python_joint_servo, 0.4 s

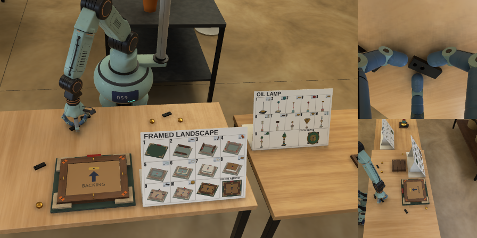R joints 34 27 119 10 28 10, 332 -243 3, 0 0 -100, 60 -80 0, 31, tips 0 -23 133, 20 12 133, -20 12 133. Torso joints 266. Base. Camera 1634 -71 1221, -72 18 -67, 17 98 8
arm.servo_j([0.599, 0.464, 2.070, 0.179, 0.489, 0.173])
arm.gripper.move(0.031)
arm.move_thumb(0.000, -0.023, 0.133)
arm.move_index(0.020, 0.012, 0.133)
arm.move_middle(-0.020, 0.012, 0.133)
torso.move(0.266)
base.move(0.000, 0.000, 0.000)

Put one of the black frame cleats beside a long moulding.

arm.servo_j([0.599, 0.465, 2.070, 0.179, 0.488, 0.172])
arm.gripper.move(0.015)
arm.move_thumb(0.000, -0.015, 0.133)
arm.move_index(0.013, 0.008, 0.133)
arm.move_middle(-0.013, 0.008, 0.133)
